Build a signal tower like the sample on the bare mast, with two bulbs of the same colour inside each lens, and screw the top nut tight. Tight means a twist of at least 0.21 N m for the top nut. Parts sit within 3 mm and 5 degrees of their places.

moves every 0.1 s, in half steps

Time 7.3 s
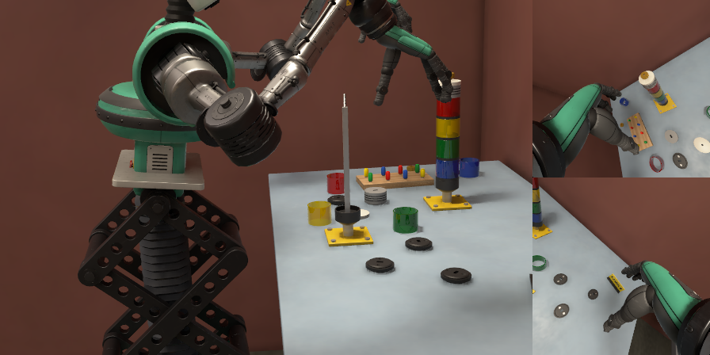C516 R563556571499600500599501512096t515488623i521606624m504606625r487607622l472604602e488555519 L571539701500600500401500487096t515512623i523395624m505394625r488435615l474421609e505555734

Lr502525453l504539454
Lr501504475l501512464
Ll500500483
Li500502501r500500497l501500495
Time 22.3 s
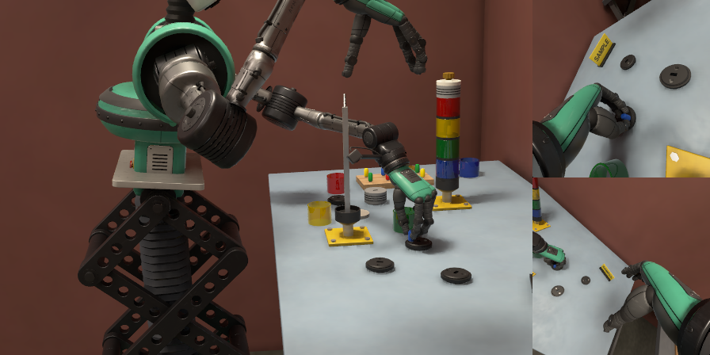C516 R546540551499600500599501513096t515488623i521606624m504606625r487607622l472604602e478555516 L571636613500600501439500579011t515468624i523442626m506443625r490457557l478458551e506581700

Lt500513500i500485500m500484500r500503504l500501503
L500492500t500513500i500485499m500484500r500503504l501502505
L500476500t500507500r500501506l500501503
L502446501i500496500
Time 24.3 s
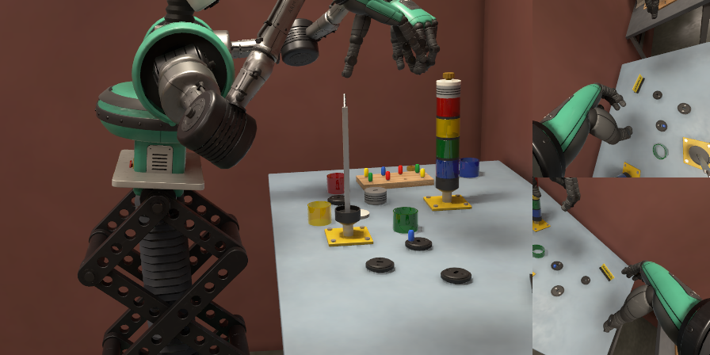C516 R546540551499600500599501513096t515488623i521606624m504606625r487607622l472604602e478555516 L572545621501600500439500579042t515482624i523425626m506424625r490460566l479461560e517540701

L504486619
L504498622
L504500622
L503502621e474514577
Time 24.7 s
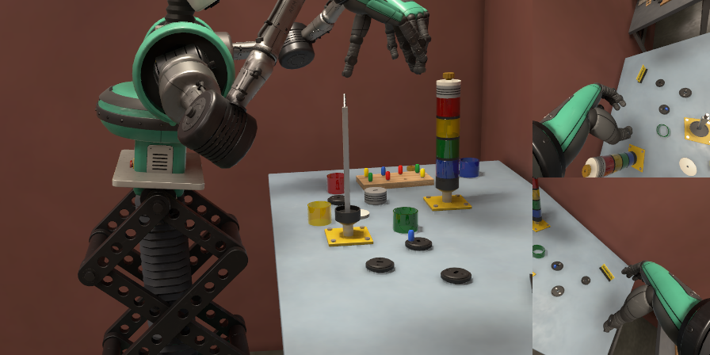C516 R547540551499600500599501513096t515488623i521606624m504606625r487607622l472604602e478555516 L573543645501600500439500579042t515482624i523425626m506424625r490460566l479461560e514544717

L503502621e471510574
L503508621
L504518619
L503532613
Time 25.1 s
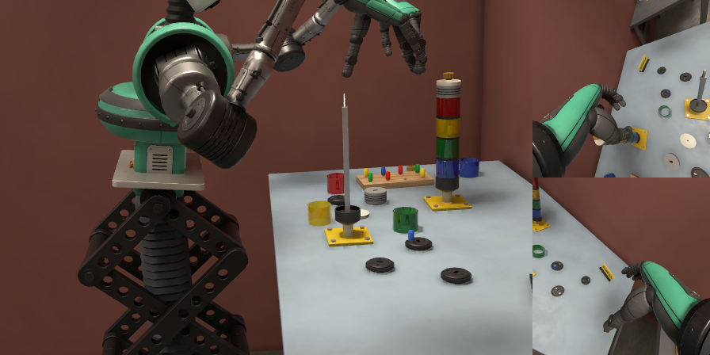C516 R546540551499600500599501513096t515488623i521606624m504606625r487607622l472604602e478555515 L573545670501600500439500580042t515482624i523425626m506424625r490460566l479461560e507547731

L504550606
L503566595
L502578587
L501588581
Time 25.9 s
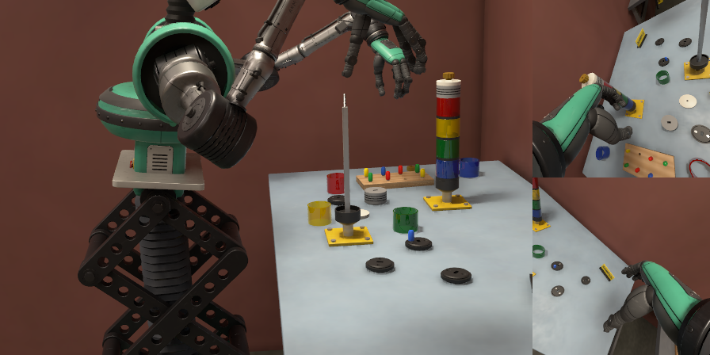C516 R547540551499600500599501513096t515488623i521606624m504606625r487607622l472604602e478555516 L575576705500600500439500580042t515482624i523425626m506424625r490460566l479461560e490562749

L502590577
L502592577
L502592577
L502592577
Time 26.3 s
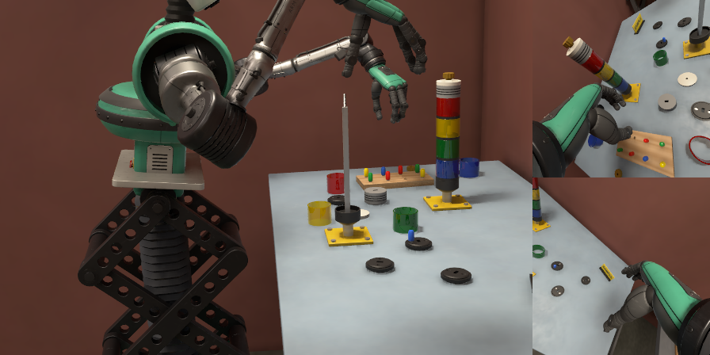C516 R546540551499600500599501513096t515488623i521606624m504606625r487607622l472604602e478555516 L575595721500600500439500580042t515482624i523425626m506424625r490460566l479461560e483567752

L502590577
L501572560
L499538530
hold
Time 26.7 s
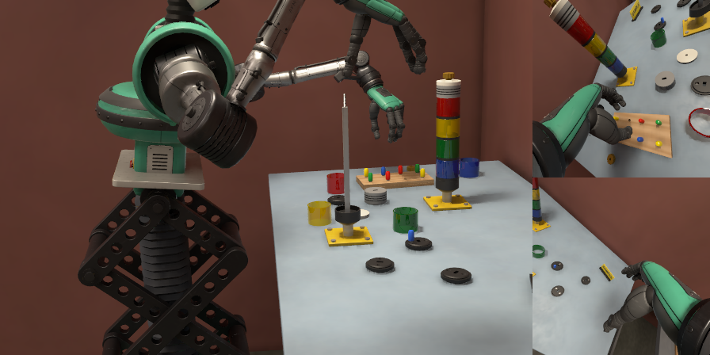C516 R547540551499600500599501513096t515488623i521606624m504606625r487607622l472604602e478555516 L576609733500600499439500580042t515482624i523425626m506424625r490460566l479461560e481570752

hold
hold
hold
hold
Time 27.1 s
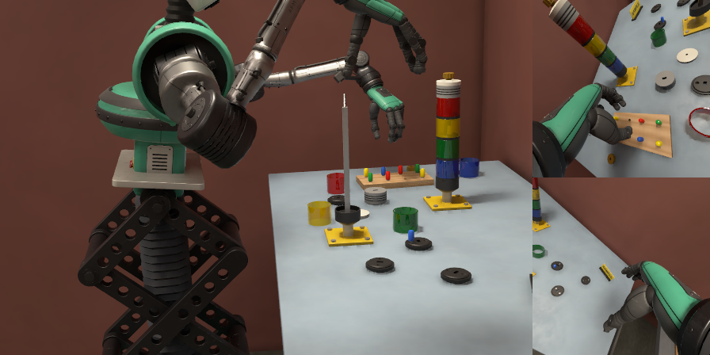C516 R546540551499600500599501513096t515488623i521606624m504606625r487607622l472604602e478555516 L576609732500600500439500580042t515482624i523425626m506424625r490460566l479461560e481570752

L502534530
L502570558
L501586560
L500576541
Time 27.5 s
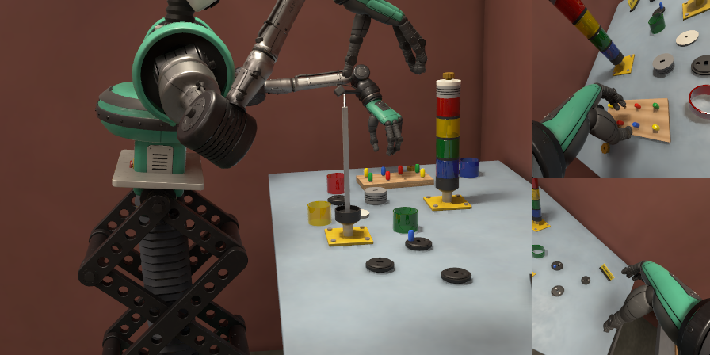C516 R547540551499600500599501513096t515488623i521606624m504606625r487607622l472604602e478555516 L576622742500600499439500580042t515482624i523425626m506424625r490460566l479461560e482573750

L499554520
L498534509
L499516502
L500506500
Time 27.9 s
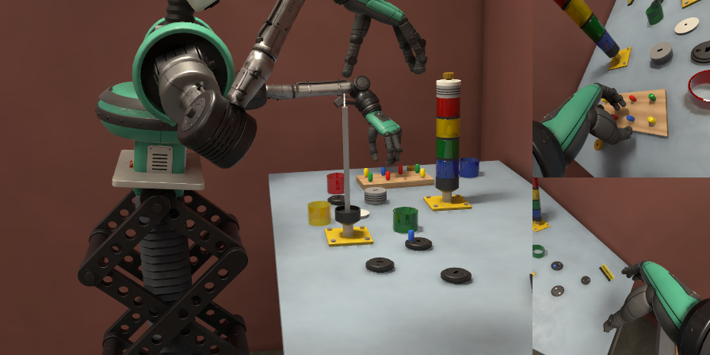C516 R546540551499600500599501513096t515488623i521606624m504606625r487607622l472604602e478555516 L576629743500600500439500580042t515482624i523425626m506424625r490460566l479461560e483575748

hold
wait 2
L500508500502498501500t500495500i500506500m500505500
L500516500
L500524500t500495500i500506500
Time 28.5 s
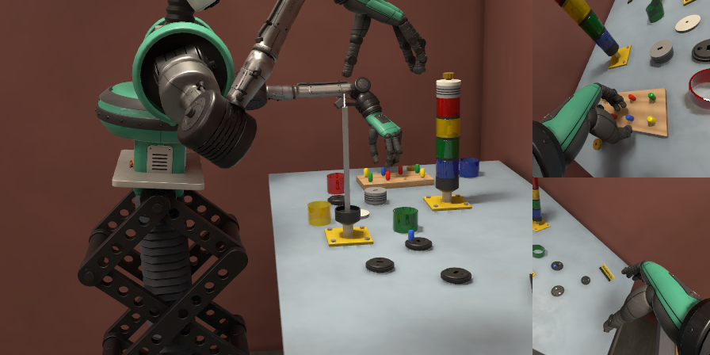C516 R546540551499600500599501513096t515488623i521606624m504606625r487607622l472604602e478555516 L576630743500600501439499579035t515478624i523429626m506428625r490460566l479461560e483575747

L500524500t500496500i500506500m500505500
L500520497t500496500i500506500
L500514500t500496500i500506500m500505500
L500506500t500496500i500506500m500505500
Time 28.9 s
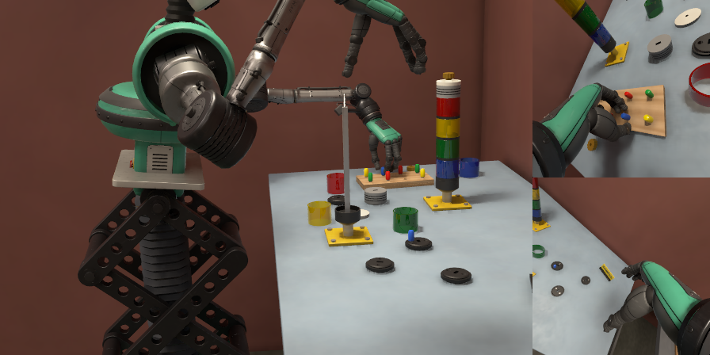C516 R546540551499600500599501513096t515488623i521606624m504606625r487607622l472604602e478555516 L576635743500600500439499579024t515474624i523436626m506433625r490460566l479461560e484576746

Lt500496500i500506500m500505500
Lt500496500i500506500m500505500
Lt500496500i500506500m500505500
Lt500496500i500506499m500505500
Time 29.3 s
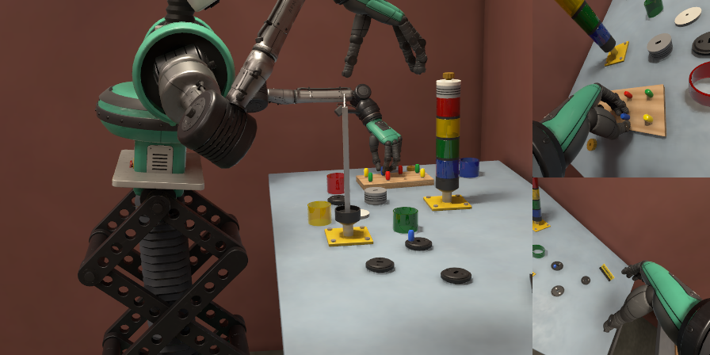C516 R546540551499600500599501513096t515488623i521606624m504606625r487607622l472604602e478555516 L576635743500600500439499579013t515469624i524443626m506439625r490460566l479461560e484576746

Lt500495500i500507499m500505500
Lt500495500m500505500
Lt500501500i500499500m500505500
Lt500496499i499500500m500501499
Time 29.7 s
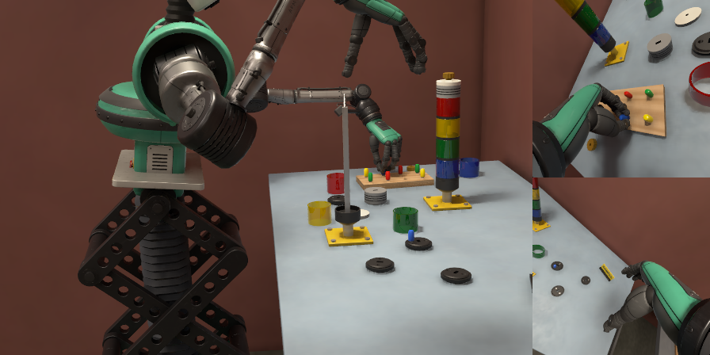C516 R546540551499600500599501513096t515488623i521606624m504606625r487607622l472604602e478555516 L576635743500600500439499579006t515467625i524448625m506444626r490460566l479461560e484576746

Lt501491497i499502499m500502498r500500497l500499498
Lt500491497m500501498l501500497
L500494500t500495499r500500497
L500482500m500504498r500500497l500500498
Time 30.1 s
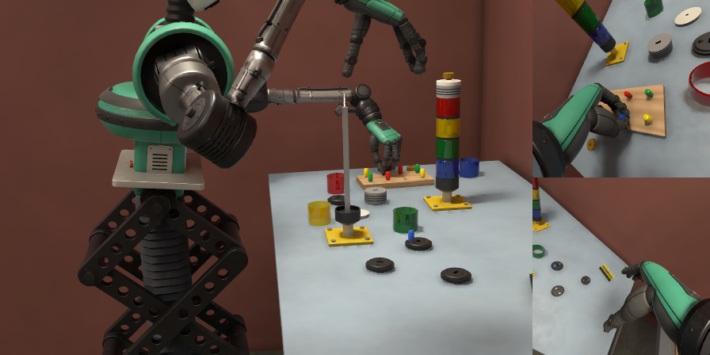C516 R546540551499600500599501513096t515488623i521606624m504606625r487607622l472604602e478555516 L576635743500600500439499579004t515465624i523448625m506442625r490460564l479461557e484576746

L499452494t500495499i499503499m500505498r500500497l500500498e495482516
L501418483e491472524
L501396464500502500500t500494498r500499498l500499498
L501398444499504502500t500493498m500504499r500499498
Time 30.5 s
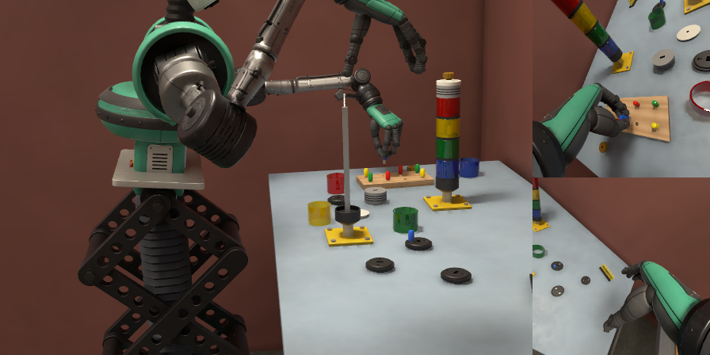C516 R546540551499600500599501513096t515488623i521606624m504606625r487607622l472604602e478555516 L576620740500600501439499579005t515465624i523448625m506443625r490460561l479461555e482572750

L503402430499506502500i500503499l500499498
L503406423499506502500t500492498m500505498r500499498l500499498
L503406423498506499500
L503406423i499503499r499499498l500499498
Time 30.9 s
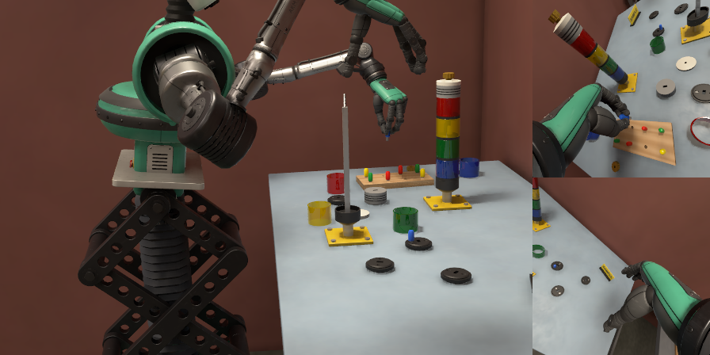C516 R547540551499600500599501513096t515488623i521606624m504606625r487607622l472604602e478555516 L577601725500600501442499582004t515465624i524449625m506443626r490458558l478459553e484568751

L502408424499504502500r499499498
L502406424499506502500
L502406424e537468483
L503406423500504500500
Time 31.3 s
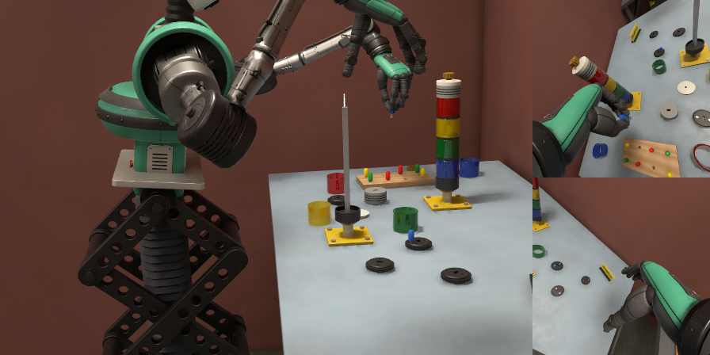C516 R547540551499600500599501513096t515488623i521606624m504606625r487607622l472604602e478555516 L577582710500600500445500583004t515465624i523449625m506443626r490458557l478459551e490563748

L503406423500506500500
L504406426
L504408426497506500500
L503408423
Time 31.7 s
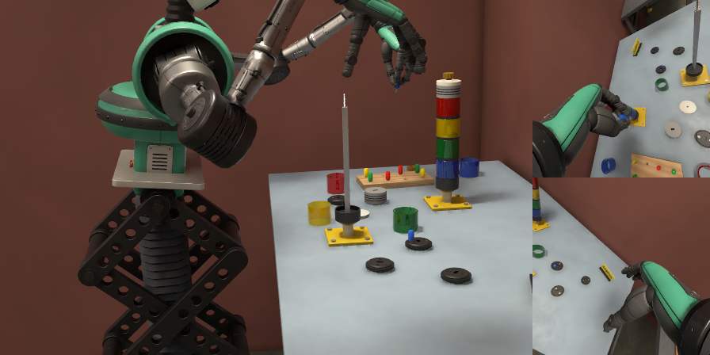C516 R546540551499600500599501513096t515488623i521606624m504606625r487607622l472604602e478555516 L578563695500600500448500585004t515465624i523449625m506443626r490458557l478459551e499556741

L503412417500506500500
L503422410500506500500
L502438402500506500500
L503454392
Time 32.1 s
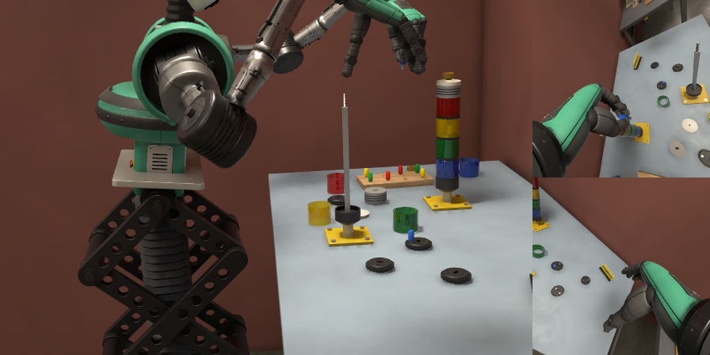C516 R546540551499600500599501513096t515488623i521606624m504606625r487607622l472604602e478555516 L578547676499600500451500587004t515465624i523449625m506443626r490458557l478459551e508547730

L503470384498504499500e531468440
L503486382498506499500
L503496382498506499500
L503500379498506499500
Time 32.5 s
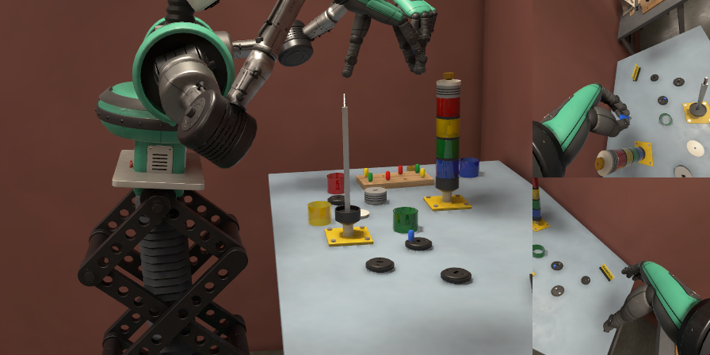C516 R546540551499600500599501513096t515488623i521606624m504606625r487607622l472604602e478555516 L579543653499600500455500589004t515465624i523449625m506443626r490458557l478459551e514541716

L504500380501504498500
L503498379501504498500
L503506382498504499500
L501518385498506499500e502474424
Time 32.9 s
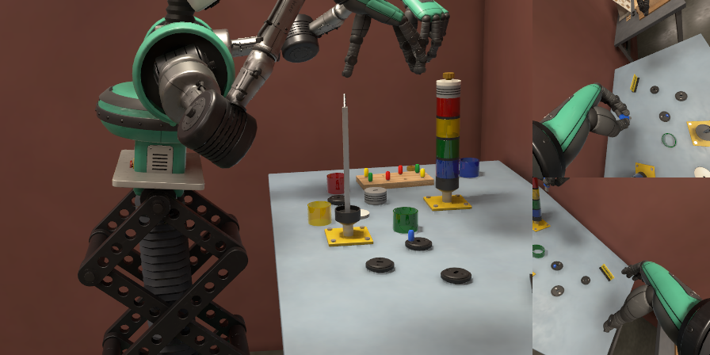C516 R546540551499600500599501513096t515488623i521606624m504606625r487607622l472604602e478555516 L579544628499600500457499591004t515465624i523449625m506443626r490458557l478459551e517537699

L501544406498506499500e499476453
L503576438500506497500e499496489
L504606473498504499500e503522518
L502620494497504500500i500502499m499506497r500499499e505544529
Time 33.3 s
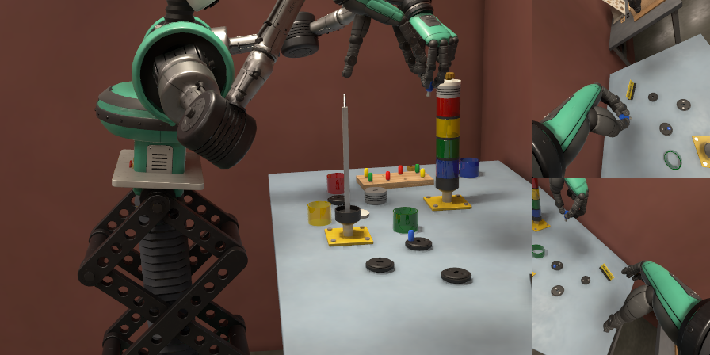C516 R546540551499600500599501513096t515488623i521606624m504606625r487607622l472604602e478555516 L580558614500600501461499592004t515465624i523449625m506443626r490458557l478459551e517536693

L500622503497504500500e503558528
L500622503498506499500e499566520
L499622502e499562514
L499620502500506500500
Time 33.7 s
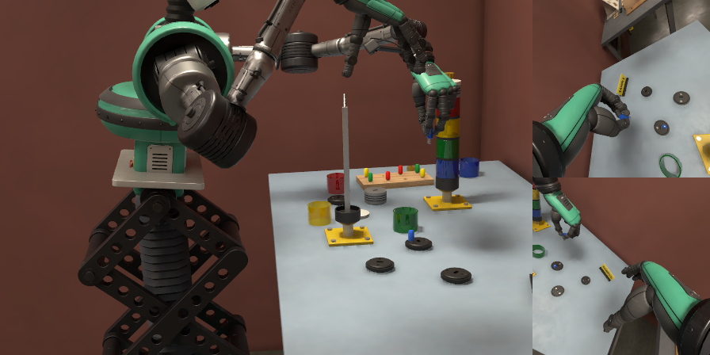C516 R546540551499600500599501513096t515488623i521606624m504606625r487607622l472604602e478555516 L580582614500600500464500593003t515465624i524449625m506443625r490457556l478459551e517548697

L499620502t500495498i499500500m500505498
L499620502500506500500r500501501l501500501
L499620502r500501502
L499618502498504499500i500501500
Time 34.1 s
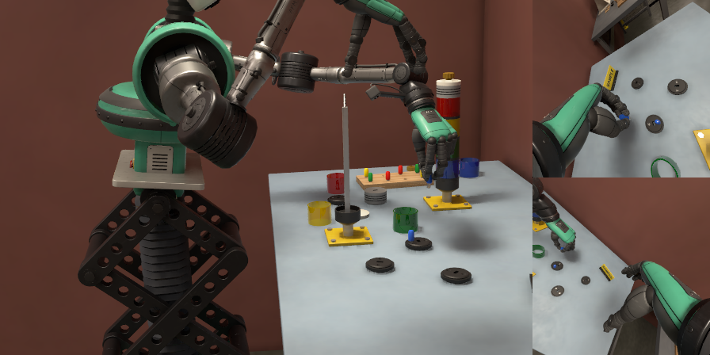C516 R547540551499600500599501513096t515488623i521606624m504606625r487607622l472604602e478555516 L580607614500600500468499595004t515465624i523448625m506443625r490458557l479459552e515560696

L500610500498504499500t500494499e488538483
L500596500i500502500e492522481
L500572500t500492498i499502499r500500499e494516482
L499550502m500506497r500499499l500500499e494518488
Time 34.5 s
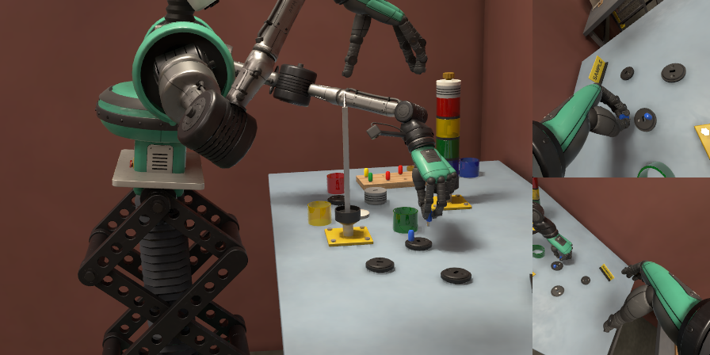C516 R547540551499600500599501513096t515488623i521606624m504606625r487607622l472604602e478555516 L580627614500600500470500595004t516465624i524449625m506443625r490458558l479459552e513566692

L499526502t500491497i499503499r500499498
Lm500507497
hold
hold
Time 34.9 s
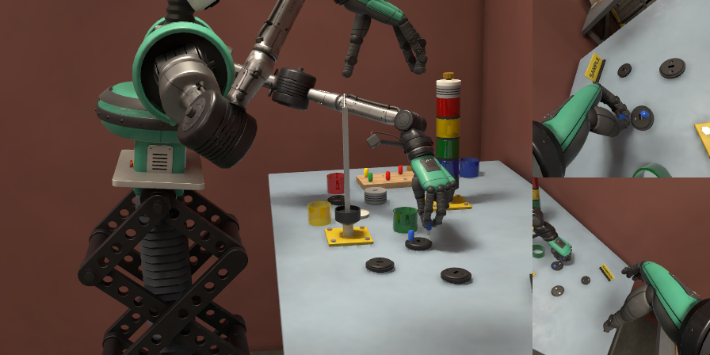C516 R547540551499600500599501513096t515488623i521606624m504606625r487607622l472604602e478555516 L580630614500600500469500595003t516464624i523449625m506443625r490457556l478459551e513568692

hold
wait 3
L496504499504500495500t499492498
L488510496508500491500
L487512494509500489500
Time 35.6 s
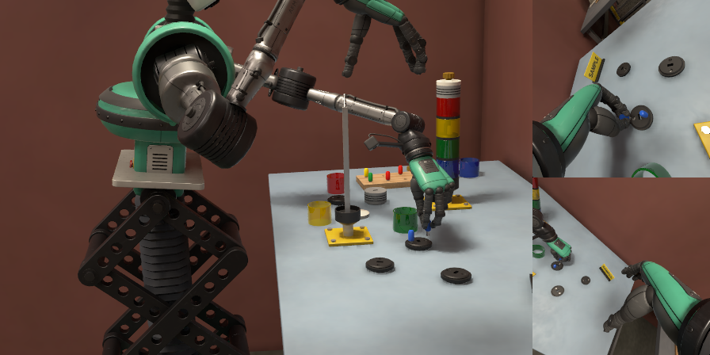C516 R547540551499600500599501513096t515488623i521606624m504606625r487607622l472604602e478555516 L579631614503600502470499595003t516465624i523449625m506444625r490457556l478459551e513568693

L488510496506500489500
L494508498503500493500
hold
L500504500
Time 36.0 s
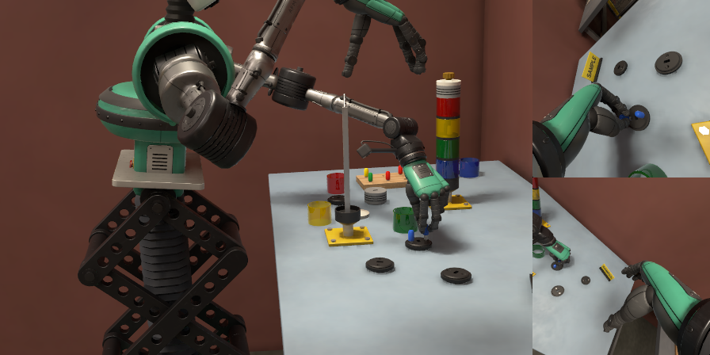C516 R546540551499600500599501513096t515488623i521606624m504606625r487607622l472604602e478555516 L578633613509599505469497595003t516465625i523449625m506444625r490457556l478459551e513568694

L501502498
L501504498
hold
L500504500
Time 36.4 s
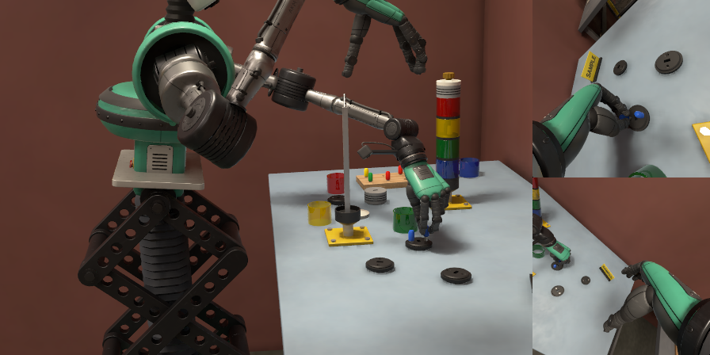C516 R546540551499600500599501513096t515488623i521606624m504606625r487607622l472604602e478555516 L578634613508600505469497595003t516465625i523449625m506444625r490457556l478459551e513568694

L500504500
L500504500
hold
Lt498491497i500502499m500506497
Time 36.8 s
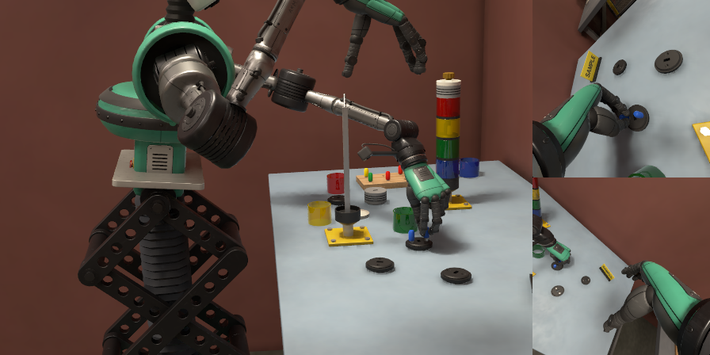C516 R546540551499600500599501513096t515488623i521606624m504606625r487607622l472604602e478555516 L578634613508600505469498595003t516465625i523449625m506444625r490457556l478459551e512568693

hold
hold
L499504502
L499510502t499493498i500501500m500506498
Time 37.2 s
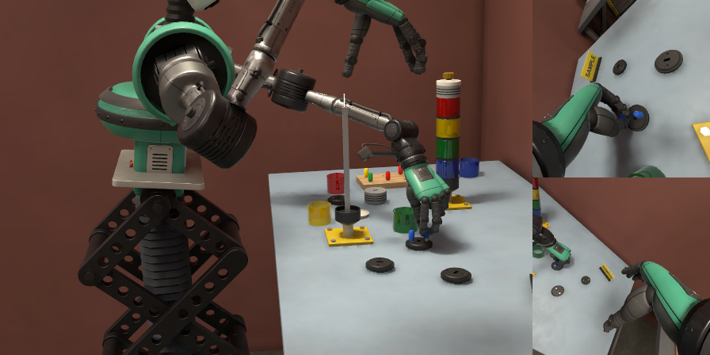C516 R546540551499600500599501513096t515488623i521606624m504606625r487607622l472604602e478555516 L578635613508600505469498595003t515464624i524450625m506443625r490457556l478459551e512569693

Lt498494498i499500500m500505498r500500501
Ll500500501
L500500500i500501500m500506497r500501502
Lt499494498
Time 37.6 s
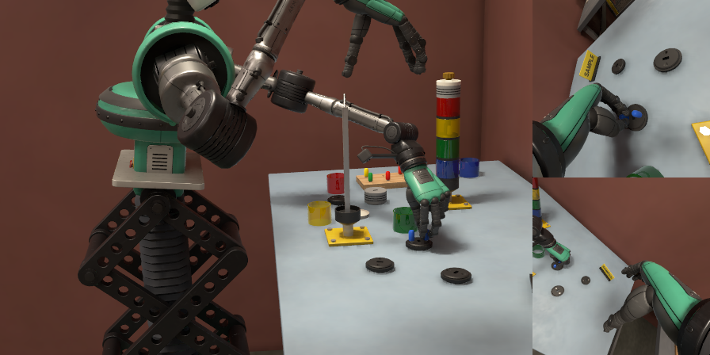C516 R546540551499600500599501513096t515488623i521606624m504606625r487607622l472604602e478555516 L578636613508600505469498595004t514465624i523449625m506443626r490457557l478459552e512569693

hold
Lt500497499i499500500m500503499
Lt500499500i499499500m499500500r500499499
Lt500501500i500498500m500499500
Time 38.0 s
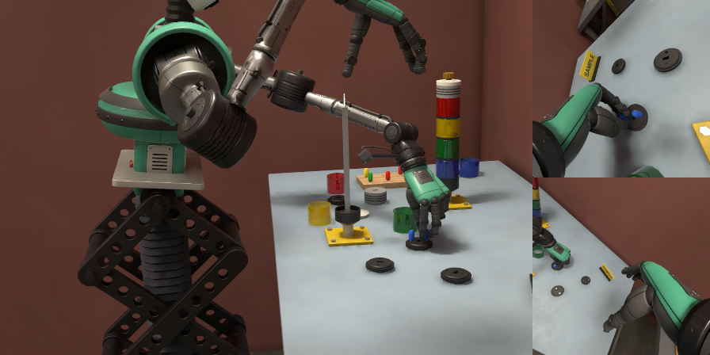C516 R546540551499600500599501513096t515488623i521606624m504606625r487607622l472604602e478555516 L578636613508600505469498595005t515466624i523449626m507443626r490458558l478459552e512569693

Lt500501500i500498500m500498500
Lt500502500i500497500m500498500
Lt500503500i500496500m500497500
Lt500508500i500486501m500492500r500500502l500501502
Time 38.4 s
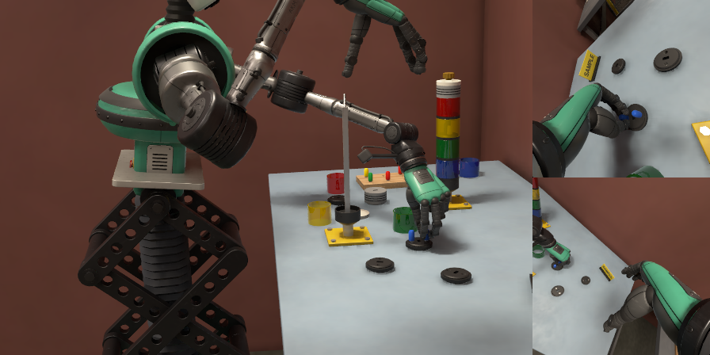C516 R546540551499600500599501513096t515488623i521606624m504606625r487607622l472604602e478555516 L578636613508600505469497595009t515468625i523446625m506440626r490457557l478459552e512569693

Lt500506500i500488500r500502506l500501504
L500492500t500503500m500495500
L500480500r500500503l500500503
L500454503r500500502
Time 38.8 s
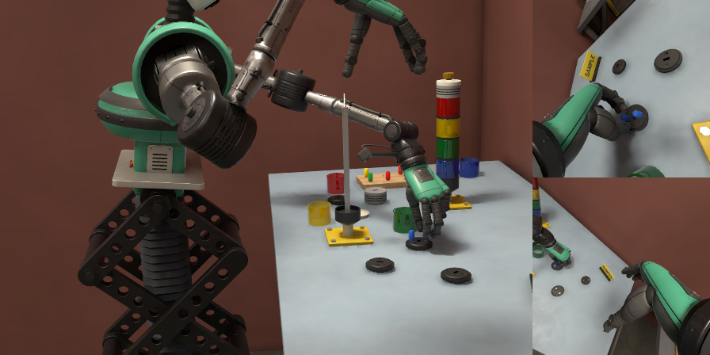C516 R547540551499600500599501513096t515488623i521606624m504606625r487607622l472604602e478555516 L578634613508600505469498595024t515473625i523435625m506433626r490459563l478460556e512569694

L502424507499498504500r500500502l500500502
L506404518497496510500e514456527
L511400534495492516500e512454533
L513404547491488521500r500501501l501500501e508460535
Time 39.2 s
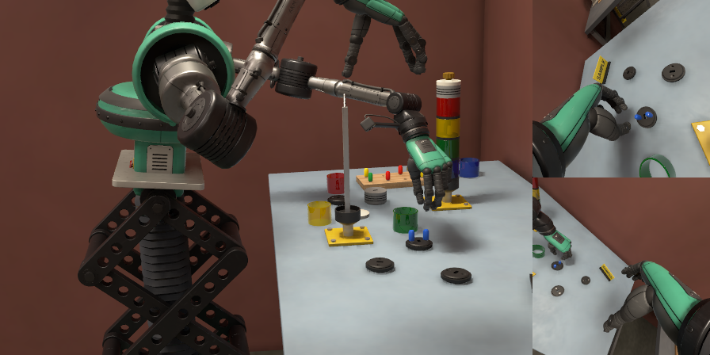C516 R546540551499600500599501513096t515488623i521606624m504606625r487607622l472604602e478555516 L579617617503600503467498594024t515473625i523434625m506433626r490459565l478460558e515561699

L517406552491486524500r500501501l501501502
L515416548490486522500l501501501
L511428540492490519500
L508448532494492513500
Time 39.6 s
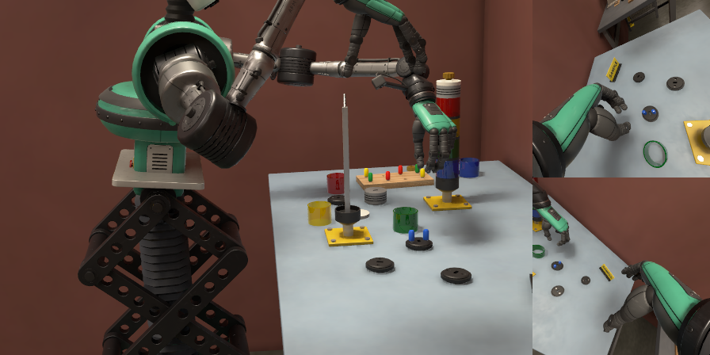C516 R546540551499600500599501513096t515488623i521606624m504606625r487607622l472604602e478555516 L581600626488599496459498591024t515473625i523434625m506433626r490460566l479461559e515555705

L505464519495494509500
L501482511
L502492504
hold
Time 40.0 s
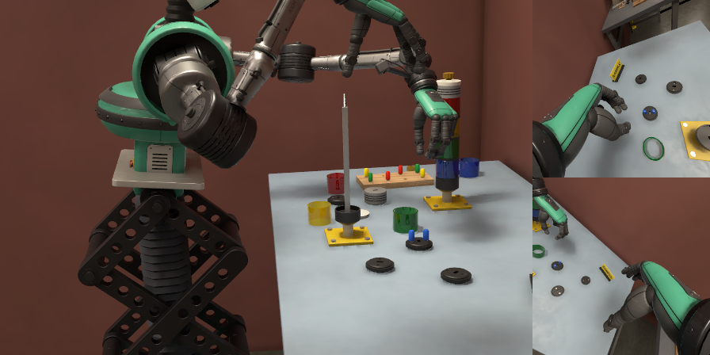C516 R546540551499600500599501513096t515488623i521606624m504606625r487607622l472604602e478555516 L582595629484599494456499590024t515473625i523434625m506433626r490460566l479461559e516554706

hold
hold
B500500499
B499503491
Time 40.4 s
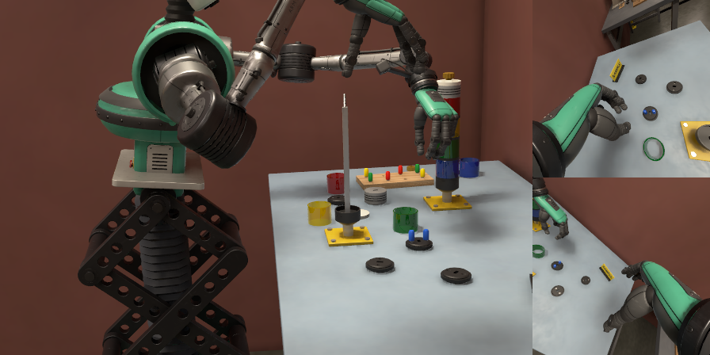C516 R546540551499600500599501512096t515488623i521606624m504606625r487607622l472604602e478555516 L582595628484599494457499590024t515473625i523434625m506433626r490460566l479461559e516553706

B496507476
L497498500 B494512458
L495496503500500500500 B492515444
B491519434
